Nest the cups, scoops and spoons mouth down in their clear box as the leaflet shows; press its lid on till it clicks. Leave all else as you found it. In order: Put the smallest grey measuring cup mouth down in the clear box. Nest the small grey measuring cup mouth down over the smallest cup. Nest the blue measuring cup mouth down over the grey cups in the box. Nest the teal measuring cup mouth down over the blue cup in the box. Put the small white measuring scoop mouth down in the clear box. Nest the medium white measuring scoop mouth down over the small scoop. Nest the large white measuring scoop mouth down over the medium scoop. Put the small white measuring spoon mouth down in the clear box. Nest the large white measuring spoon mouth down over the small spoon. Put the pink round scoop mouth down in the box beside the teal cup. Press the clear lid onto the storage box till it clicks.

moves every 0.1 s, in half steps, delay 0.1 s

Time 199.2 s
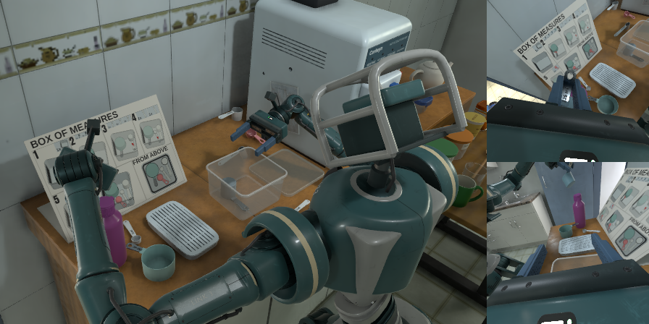C536 R509683516436519426424495564086e602705526 L433660454490555583591539485019e468657343

R444490527489476520500 L568492560532518504500
R451492525491478518500 L566496558530518503500
R462494521492484515500 L566502558530518503500
R476496515496490509500 L568506558532518504500
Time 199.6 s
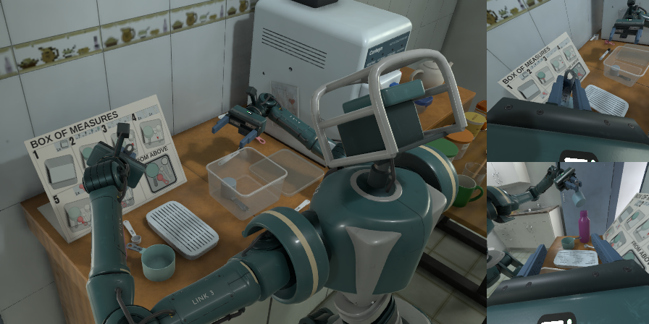C536 R499681521448504415415488551086e585696524 L446659465500537593588544483019e467657343

R488498507499496506500 L572510559532518504500
R495500503 L572512559532516504500
L572512559533518502500
L572512559530518503500
